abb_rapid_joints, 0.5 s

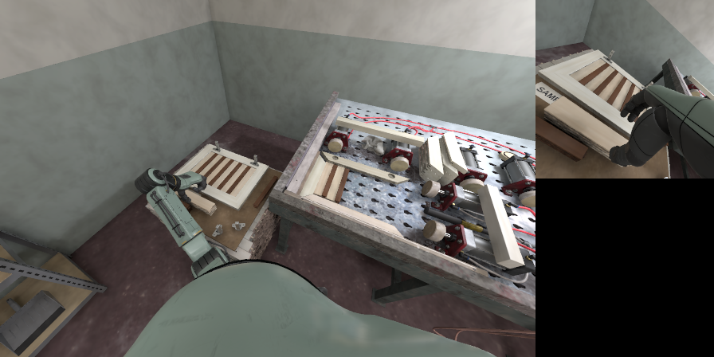R joints -28 29 92 -36 -104 56, 662 185 835, 0 0 -100, 74 -68 0, 64, tips 20 14 149, 31 97 150, 8 98 150, -13 48 79. Torso joints 544. Base. Head -15 50. Camera 104 -20 1520, 62 -17 -77, -26 -97 0
MoveAbsJ [-27.9,29.0,92.1,-35.8,-104.0,56.2], vmax, fine, tool0;
g_MoveTo 64.3;
Set_thumb [19.6,14.5,148.8];
Set_index [30.8,97.5,149.9];
Set_middle [8.3,98.2,149.6];
Set_ring [-13.3,48.4,79.4];
Set_torso [544.0];
Set_base [0.0,0.0,0.0];
Set_head [-15.0,50.1];

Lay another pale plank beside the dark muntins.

MoveAbsJ [-27.8,26.6,88.9,-35.1,-99.4,59.4], vmax, fine, tool0;
Set_thumb [19.9,14.6,148.8];
Set_index [30.8,97.7,149.9];
Set_middle [8.3,97.9,149.6];
Set_ring [-13.3,48.4,79.5];
